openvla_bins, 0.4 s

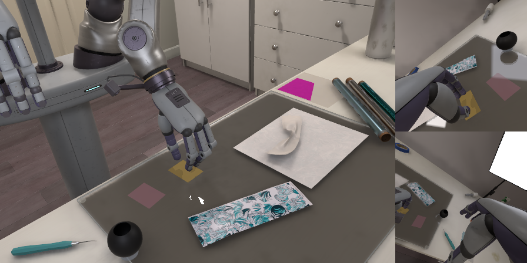R -268 -69 524, 8 83 55, 55 42 -72, 106, tips 16 -12 136, 28 115 137, 5 116 138, -18 116 134. L -28 55 707, 7 83 56, -71 -35 61, 27, tips 16 -30 137, 24 -73 138, 6 -74 138, -14 -74 134. Camera 474, -8 -83 -55

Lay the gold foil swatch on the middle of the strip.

128 128 128 128 128 128 255 128 128 128 128 128 128 128 128 128 128 128 128 129 142 138 128 128 128 66 128 128 128 128 128 128 128 128 128 128 128 128
